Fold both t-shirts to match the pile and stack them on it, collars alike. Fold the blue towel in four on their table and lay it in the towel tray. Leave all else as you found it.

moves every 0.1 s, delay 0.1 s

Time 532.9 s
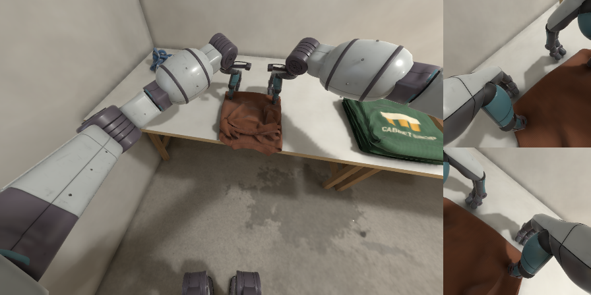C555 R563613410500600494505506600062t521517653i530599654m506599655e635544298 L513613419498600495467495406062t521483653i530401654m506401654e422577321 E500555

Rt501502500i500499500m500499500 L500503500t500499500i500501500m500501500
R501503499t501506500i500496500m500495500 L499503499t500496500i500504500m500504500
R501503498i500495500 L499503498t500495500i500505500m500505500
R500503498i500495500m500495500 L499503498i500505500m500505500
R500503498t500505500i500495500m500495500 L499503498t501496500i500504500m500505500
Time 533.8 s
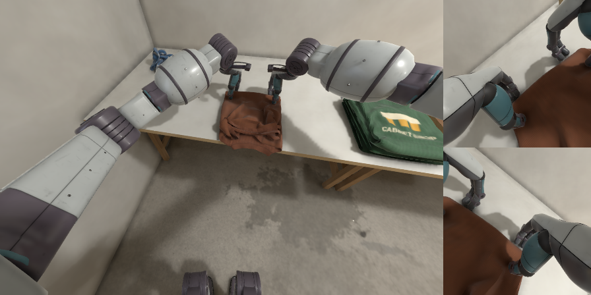C555 R563613408499600494505506600046t521523653i530590654m506589655e636544297 L512613417498600495467495406046t521477653i530409654m506411654e421577320 E500555

R500503497t501505500i500496500m500495500 L499503498i500504500m500505500
R500504498t501505500i500496500m500495500 L499503498t500497500i500504500m500505500
R501504498t501505500i500496500m500495500 L499503498t500497500i500504500m500505500
R501504498t501505500i500496500m500495500 L499504498t500497500m500505500
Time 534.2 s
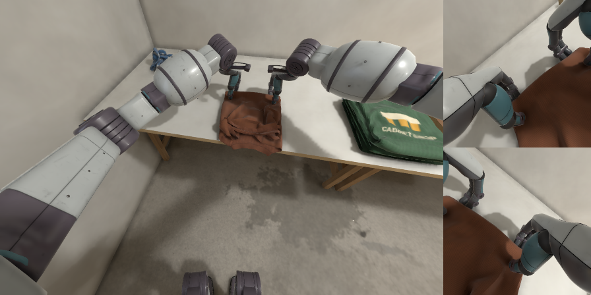C555 R563613407500600495505505600037t521527653i530585654m506584655e637544296 L512613416498600495467495406038t521473653i530414654m506416654e420578320 E500555

R501504497t501506500i500496500m500495500 L499504498t500497500i500504500m500505500
R500504497t500506500i500496500m500495500 L499503498t500497500m500505500
R500504498t500506500i500496500m500495500 L499503498t500497501i500504500m500505500
R500504498t501506500i500495500m500495500 L499504497i500504500m500505500
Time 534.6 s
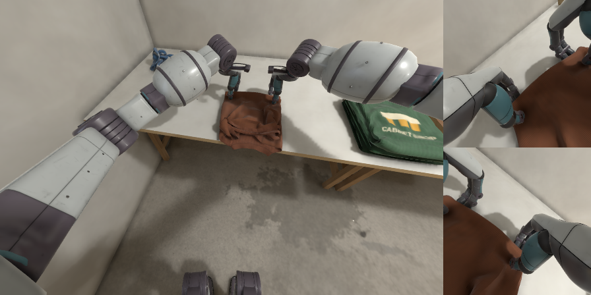C555 R563613406499600495505505600026t520532654i530580655m506577655e638544296 L512613415498600495467495406028t521469652i530418654m506423654e419578319 E500555

R501504498t501507500i500495500m500494500 L499504497t501497500i500504500m500505500
R501504497t501507500i500495500m500494500 L498504498t501495500i500504500m500505500
R501505497t501503499i500495500m500494499 L498504498i500504500m500505500
R501505497i500494500m500493499 L499504498t500496500i500504500m500505500
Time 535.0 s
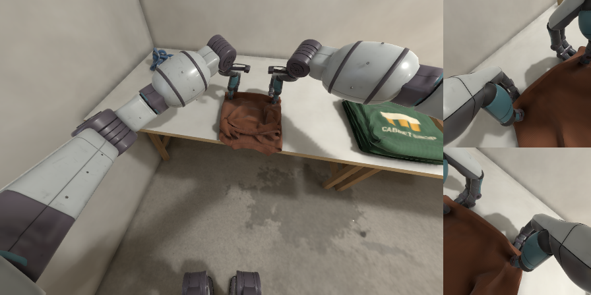C555 R563613405500600495505505600018t521536654i530576655m506572655e638544295 L511613414498600495467495406020t521465653i530422654m506428655e418579319 E500555

R500505498i500494499m500494499 L499504498t500496500i500505500m500506499
R500505498i500494500m500494500e501496500 L499504498t500496500i500505500m500506499
Ri500494500m500494500e501496500 Lt501495500i500506500m500507499
Ri500495500m500494499 L499504499t500495500i500507499m500501499
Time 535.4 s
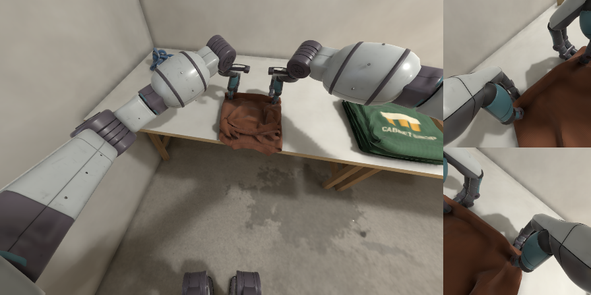C555 R563613404500600495505505600010t521538653i530569655m506566655e639542295 L511612413498600495467495406013t521462653i530426655m505432655e418579319 E500555

Ri500493499 Lt501500500i500508499
R501504499t501507499i500494498m500496498 Li500508499
Rt502520495i499487495m501492496 Lt501491498i500506498m501505498
Rt504533488i498480490m501488493 Lt502477493i499513494m501510496
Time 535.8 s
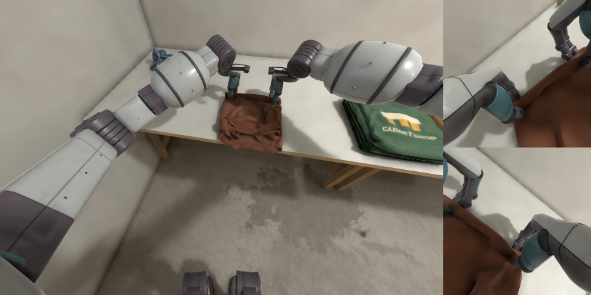C555 R563613404499600495505505600008t521536653i530565655m506564655e639542295 L511612413498600495467495406012t521463654i530430656m505432655e417579319 E500555

Rt504536486i498477489m501486493 Lt503465487i499520490m501513494
Lt504464486i499521490m501513494
Rt503535486i494479490 Lt504466486
Rt504536486i496477489
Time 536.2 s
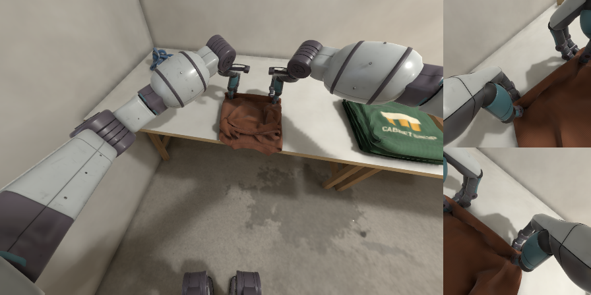C555 R563613404499600495505505600004t521539653i531564655m503563655e639542295 L511612413498600495467495406004t522458653i529433654m506434654e417579319 E500555

Ri498476489m504486493 Lt504466486i501521491m501513494
Ri498475489
Rt505536486
Ri499475488 Lt503465486i491516492m500515493
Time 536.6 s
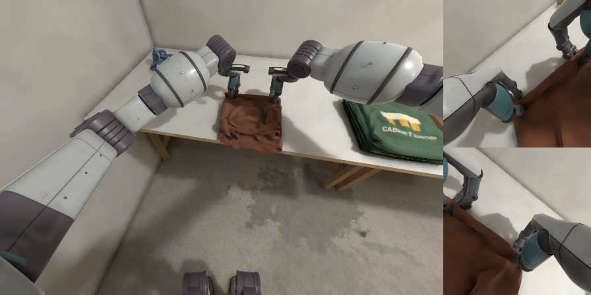C555 R563613404499600495505505600004t522539653i529563655m510563656e639542295 L511612413498600495467495406003t523458653i539437653m507434655e417579319 E500555

Rm497486492 Li490515493
Li491517492
Lt504465486i495520491
Li498522490m502514493
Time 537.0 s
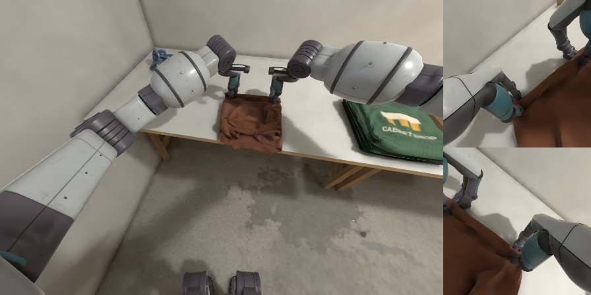C555 R563613404499600495505505600004t522539653i530563655m510563656e639542295 L511612413498600495467495406003t521457653i530434654m505435655e417579319 E500555

Lt505465486
hold
R500503499 L499503500m500514493
R500500499 L499500500
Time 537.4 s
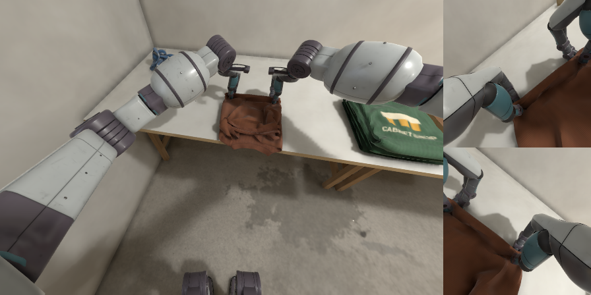C555 R563613404499600495505505600004t522539653i530563655m509563656e639542295 L511612413498600495467495406002t521457653i526434654m507435655e417579319 E500555

R500496499501500500500 L499496500501500500500
R501491498 L499492499t505464485i503523490e495495500
R500485497502500499500 L499486498502500499500m504513494e494493501
R500480497503500499500 L499481498502500499500
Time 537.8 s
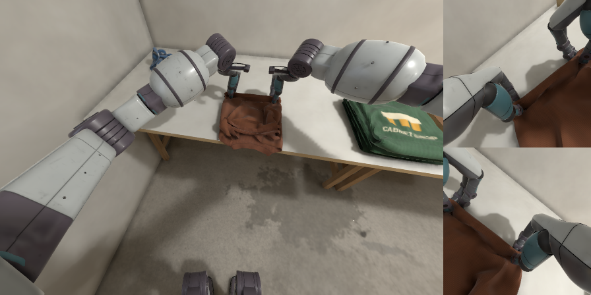C555 R563610403499600496505504600004t522539653i530563655m509563656e640541293 L511610412499600496467496406002t521457653i526434654m503437654e416577318 E500555

R500476497503500500500 L499477497503500499500i503524490
R500473497503500500500 L499474497503500499500m502514493
R500470496503500500500 L498471496503499499500t504463485
R499469495504500500500 L498469496503499499500i501523489
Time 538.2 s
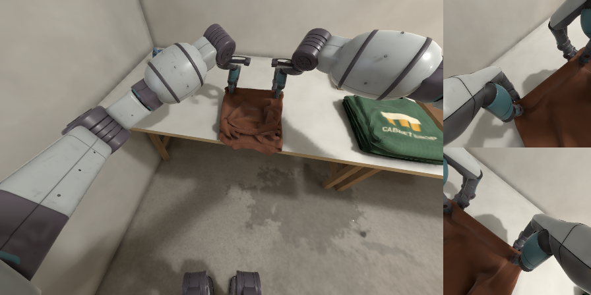C555 R563602402500600500505500600004t522539653i530563655m509563656e641539292 L511602412500600500467500406002t522458653i527435655m507437655e414576319 E500555

R500468495504500500500 L499467496504500499500
R500468495503500499500e505487496 L499467496504500499500t503462484e494487503
R499468496503500500500e504485496 L499469495503500499500e494486504
R498468496504500500500 L499469496503500499500
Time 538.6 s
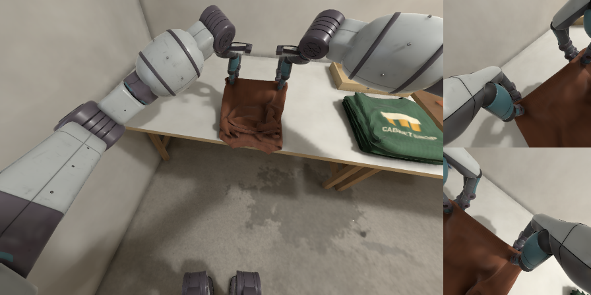C555 R562587400501600506505494600004t522539653i530563655m509563656e644533289 L510587410502600506468507406002t524458654i532436655m511436656e411570320 E500555

R499469496504500500500 L499468496503500499500
R500468497503500500500 L499468497503500499500
R501467498503500500500 L499467497503500499500
R500468497503500499500e502488498 L499468498503500499500
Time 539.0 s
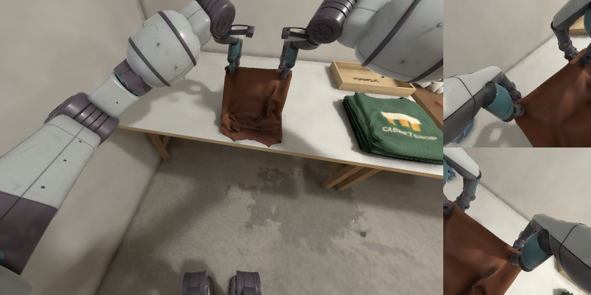C555 R562575399500599511505489599004t522539653i530563655m509563656e645530288 L510575409503599510468511406002t524458654i532436655m511436656e410567321 E500555

R500468498504500499500e502487497 L500468499504500499500e497487503
R500468499505500500500e502488497 L500468499504500499500e497485503
R500467501505500500500 L500466500505500498500e498485503
R500469500505500500500 L500469500504500498500e499489503
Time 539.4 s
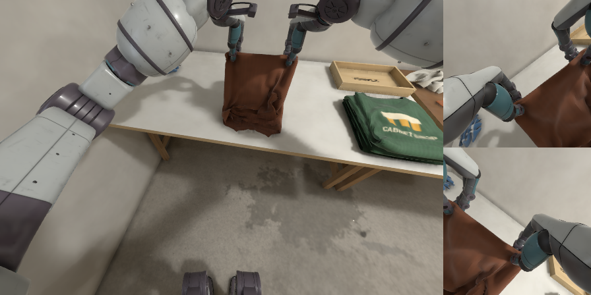C555 R562560399501598518505482598004t522539653i530563655m509563656e647525286 L510560409505598517468517407002t524458654i532436655m511436656e409560323 E500555

R500468501505500500500 L500468502505501498500e500488503
R501468501505500499500 L500468502505501499500e500487503
R501468502505500499500 L500468502505500499500e500487503
R500468502505500500500 L500468502505500498500e502487504
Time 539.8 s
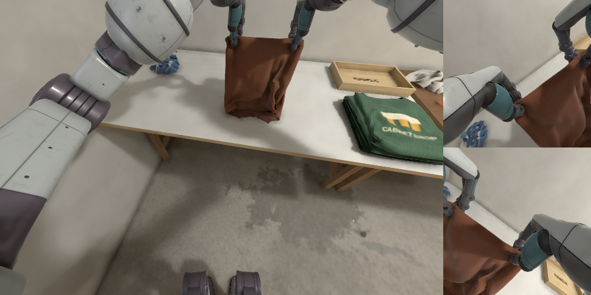C555 R562547400502597524505476597004t522539653i530563655m509563656e647521286 L510547410508597523468525408002t524458654i532436655m511436656e409555324 E500555

R501468503505500500500 L500468502505500498500e501487503
R501468503505500500500 L500468503505500498500e501487503
R501467504505500500500 L501468504504500499500e503485504
R501468504505500500500t504537486 L501469505504500499500e504485504
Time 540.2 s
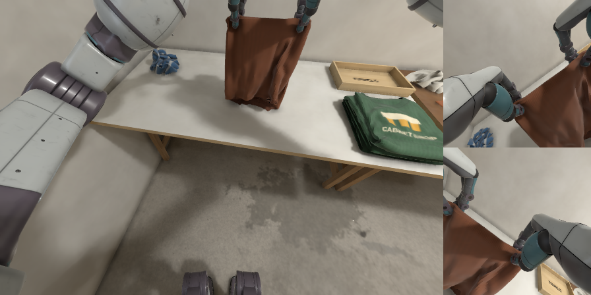C555 R563534401501595531505469595004t522539653i530563655m509563656e646517286 L510534411510595530469531410002t524458654i532436655m511436656e410549326 E500555

R501469506505500499500 L501468506504500499500
R502470507504500499500 L501469507504500498500
R501472508504500500500 L501471507504500498500
R502472508504500500500 L501474508504500499500
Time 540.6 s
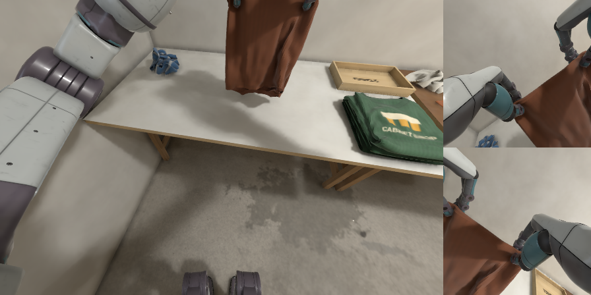C555 R563521404502593537505463593004t522540653i530564655m510563656e645514287 L511521414512593535470537412002t524458654i532436655m511436656e413543327 E500555

R502476507504501500500 L501477507504500499500
R502480506503501500500e496492503 L502479506503500499500
R501485505503500500500e498494501 L501485505502500499500
R501488504e499495500 L500488504502500499500
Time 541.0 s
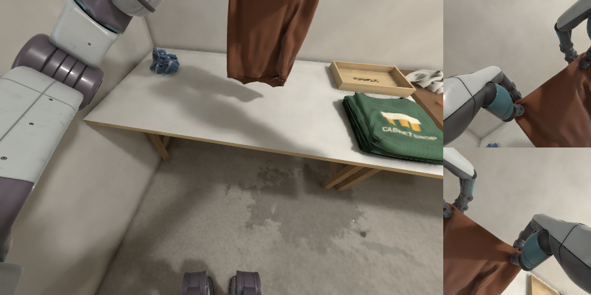C555 R564512407502591541505459591004t522540653i530564655m510564656e643511288 L512512417513591538470540414002t524458654i532436655m511436656e415539328 E500555

R501492502 L500492503
R500494501501500500500 L500494502
L501498501501500500500
hold
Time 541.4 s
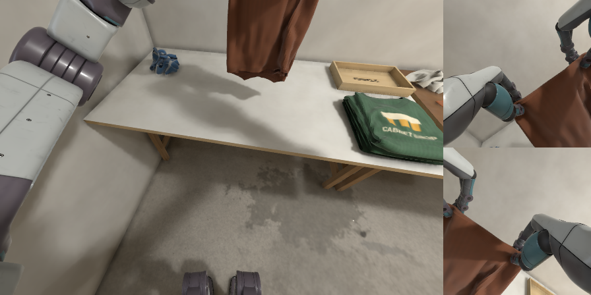C555 R564508408502591542505458591004t522540653i530564655m510564656e643510288 L512508418514591540470542414002t524458654i532436655m511436656e416538329 E500555

hold
hold
hold
hold
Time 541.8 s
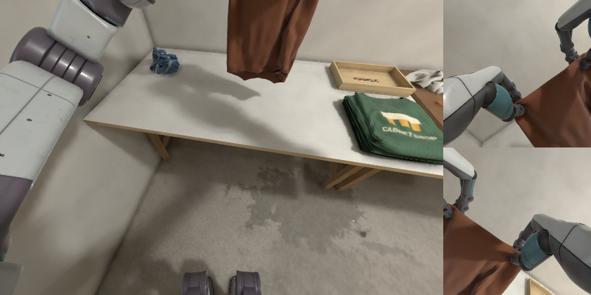C555 R564508408502591542505458590004t522540653i530564655m510564656e643510288 L512508418514591540470542414002t524458654i532436655m511436656e416538329 E500555

hold
hold
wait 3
R501498504 L500498504
R502497509 L501497509
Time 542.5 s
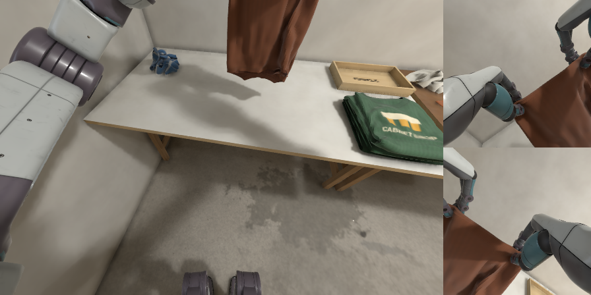C555 R564508409502591542505458590004t522540653i530564655m510564656e643510289 L512508419514591540470542414002t524458654i532436655m511436656e416538329 E500555

R503496515 L503496514
R504495519 L504495518e509490503
R504494521 L504494521
R504493521 L503493521
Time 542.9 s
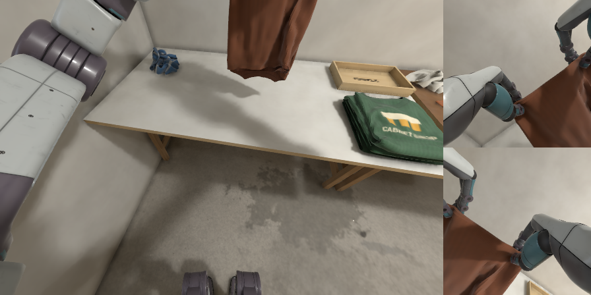C555 R566506416502591542505458591004t522540653i530564655m510564656e639509292 L513506426514591540470542414002t524458654i532436655m511436656e420534330 E500555

R504493520e491494508 L504493520
R503494519 L504493520
R503495516 L503494516
R503496512 L502496511
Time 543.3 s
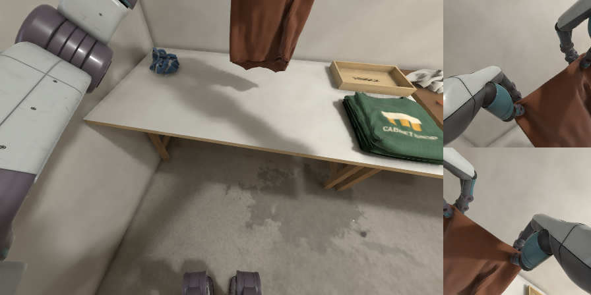C555 R567504424502591542505458591004t522540653i530564655m510564656e636507296 L515503433514591539470542414002t524458654i532436655m511436656e426530331 E500555

R502497506 L501498506
hold
hold
hold
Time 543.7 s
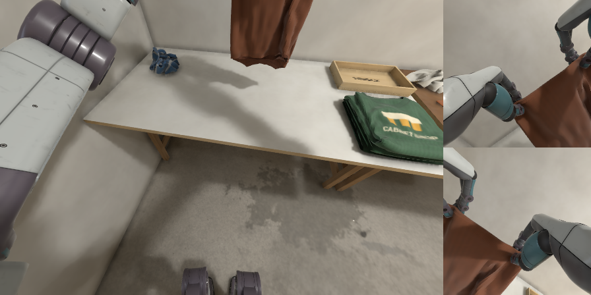C555 R567503425502591542505458590004t522540653i530564655m510564656e635507296 L515503435514591540470542414002t524458654i532436655m511436656e427529331 E500555

hold
B500499500
B500497500
B499494500
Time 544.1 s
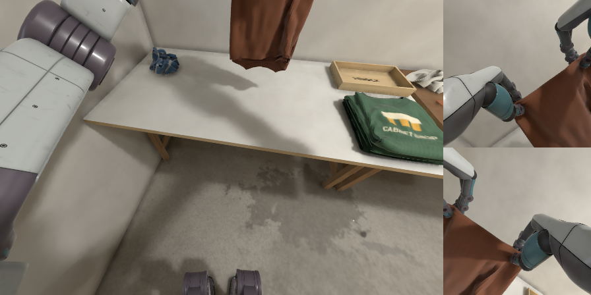C555 R567503425502591542505458590004t522540653i530564655m510564656e635507296 L515503435514591540470542414002t524458654i532436655m511436656e427529331 E500555

B499492500
B498489500
B498487500
B497484500
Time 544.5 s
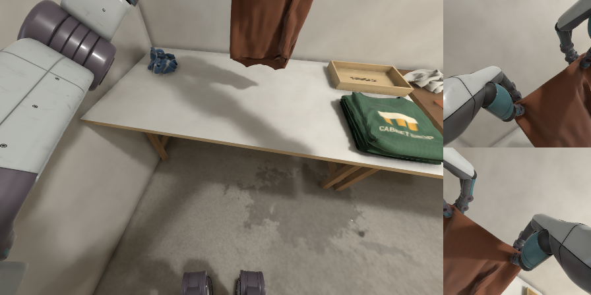C555 R567503425502591542505458590004t522540653i530564655m510564656e635507296 L515503435514591540470542414002t524458654i532436655m511436656e427529331 E500555

B497482500
B497479501
B497477501
B496475500
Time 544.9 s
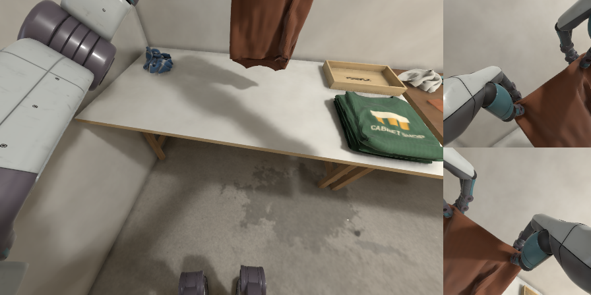C555 R567503425502591542505458590004t522540653i530564655m510564656e635507296 L515503435514591540470542415002t524458654i532436655m511436656e427529331 E500555

B496473500
B496471500
B495469500
B495467500
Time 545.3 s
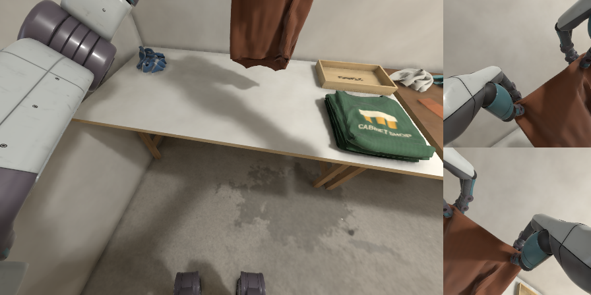C555 R567503425502591542505458590004t522540653i530564655m510564656e635507296 L515503435514591540470542414002t524458654i532436655m511436656e427529331 E500555

B495465501
B495464501
B494463500
B494462500
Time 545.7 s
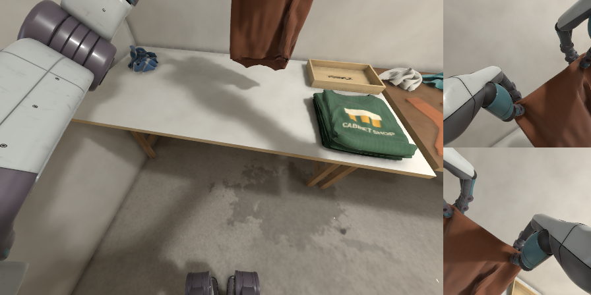C555 R567503425502591542505458590004t522540653i530564655m510564656e633507297 L515503435514591540470542414002t524458654i532436655m511436656e425529331 E500555

B494460500
B494459501
B494459501
B494458501
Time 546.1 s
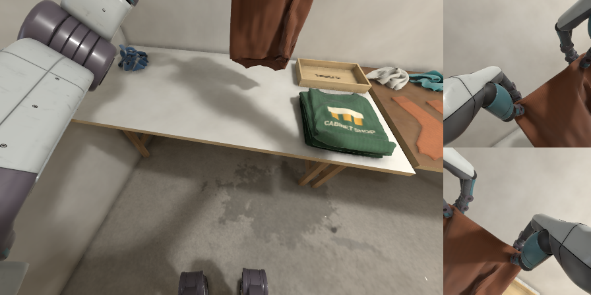C555 R567503425502591542505458590004t522540653i530564655m510564656e635507296 L515503435514591540470542414002t524458654i532436655m511436656e426529331 E500555

B493458500
B493458500
B494458500
B494457501
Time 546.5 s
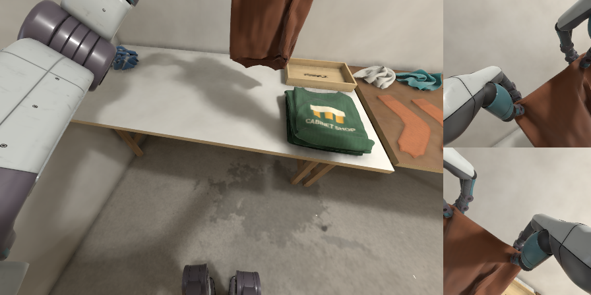C555 R567503425502591542505458590004t522540653i530564655m510564656e635507296 L515503435514591540470543415002t524458654i532436655m511436656e427529331 E500555

B494458501
B493458500
B494459500
B494459500
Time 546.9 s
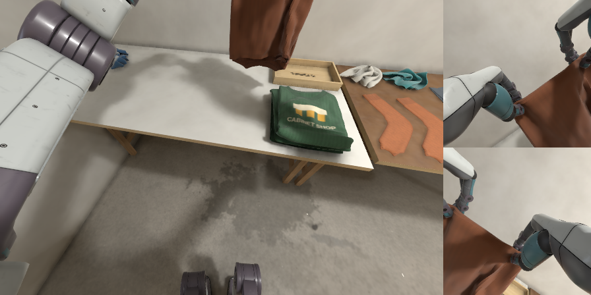C555 R567503425502591542505458590004t522540653i530564655m510564656e633507296 L515503435514591540470542414002t524458654i532436655m511436656e424529331 E500555

B494461501
B494462501
B494463501
B495464500
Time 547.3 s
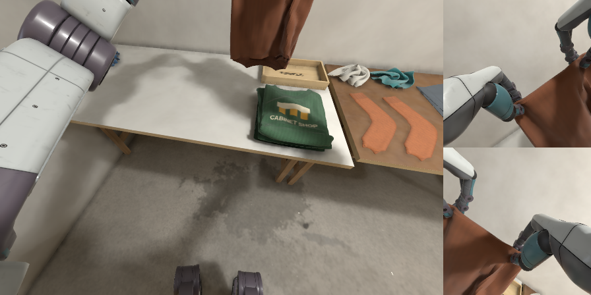C555 R567503425502591542505458590004t522540653i530564655m510564656e635507296 L515503435514591540470542414002t524458654i532436655m511436656e427529331 E500555

B495465500
B495467500
B495469500
B495471500
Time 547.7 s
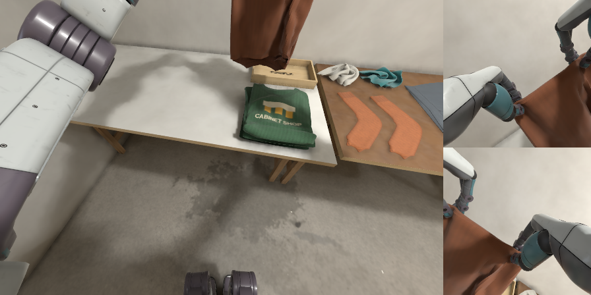C555 R567503425502591542505458590004t522540653i530564655m510564656e633507296 L515503435514591540470542414002t524458654i532436655m511436656e425529331 E500555

B496473500
B496475501
B497477500
B497479500
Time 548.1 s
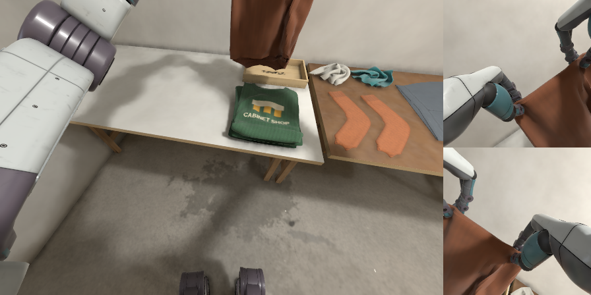C555 R567503425502591542505458590004t522540653i530564655m510564656e635507296 L515503435514591540470542414002t524458654i532436655m511436656e426529331 E500555

B497481500
B497484501
B498486500
B499489500
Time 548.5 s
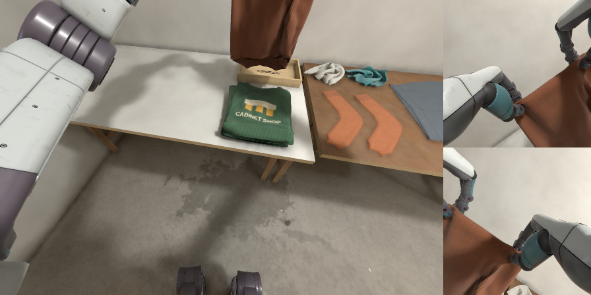C555 R567503425502591542505458590004t522540653i530564655m510564656e635507296 L515503435514591540470542414002t524458654i532436655m511436656e426529331 E500555

B499492500
B499495500
B499497500
hold
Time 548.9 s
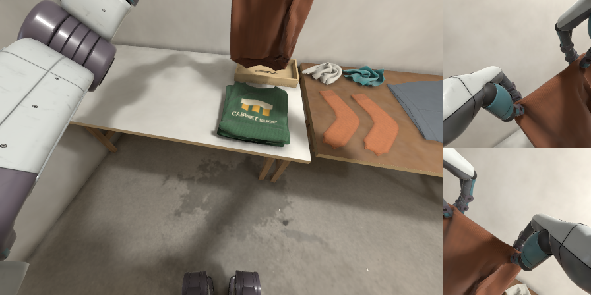C555 R567503425502591542505458590004t522540653i530564655m510564656e635507296 L515503435514591540470542414002t524458654i532436655m511436656e426529331 E500555

hold
hold
hold
hold
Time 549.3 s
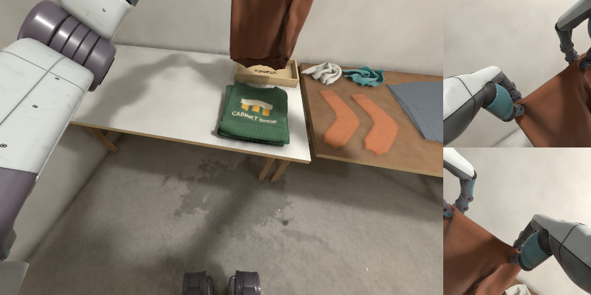C555 R567503425502591542505458590004t522540653i530564655m510564656e635507296 L515503435514591540470542414002t524458654i532436655m511436656e427529331 E500555

hold
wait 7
R499500501 L498500501
R495500504500499500500 L495500503500499500500 B498501497
R489500509 L489500506 B495502493
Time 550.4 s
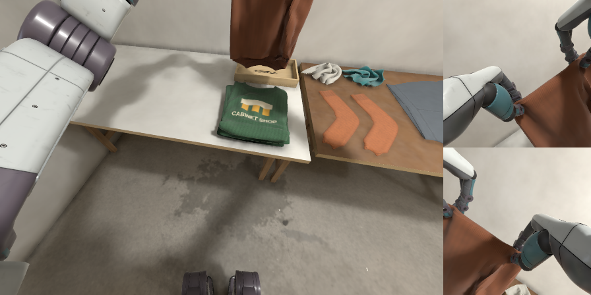C555 R567503426502591542505458590004t522540653i530564655m510564656e635507296 L515503435514591540470542414002t524458654i532436655m511436656e426529331 E500555

R484499513500498500500 L484499508500498500500 B492503489
R479498515501497500500 L478498510500497500500 B489503486
R476498518501497500500 L475498512501496500500 B487503483
R474499520501496500500 L473499514501496500500 B486504482
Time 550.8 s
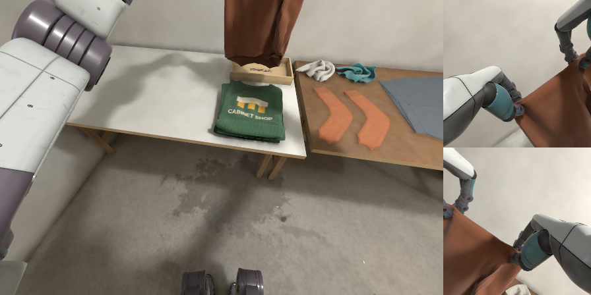C555 R559503433501591542501458591004t522540653i530564655m510564656e628507303 L506503440512591540474542413002t524458654i532436655m511436656e424529331 E500555

R473500521500496500500e477494516 L472500515501496500500 B486504481
R473501520500496500500e477495516 L471500515500496500500 B486504481
R474499518501497500500e478497515 L473500513500497500500 B487504483
R478499515501497500500e481498512 L478498510501497500500 B488504485
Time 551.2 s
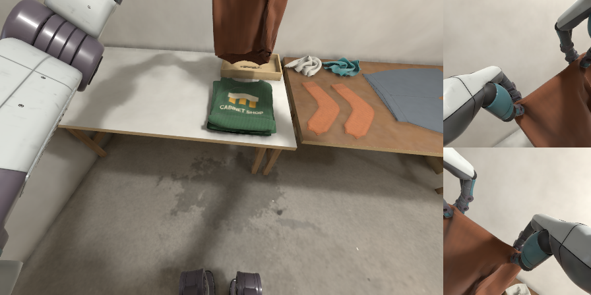C555 R548503441498591542496458591004t522540653i530564655m510564656e618505310 L495503446510591541478542412002t524458654i532436655m511436656e420529330 E500555

R482500512501498500500 L482501508 B491503488
R488500509 L488500506500498500500 B493502491
R494499506501499500500 L494499504
hold
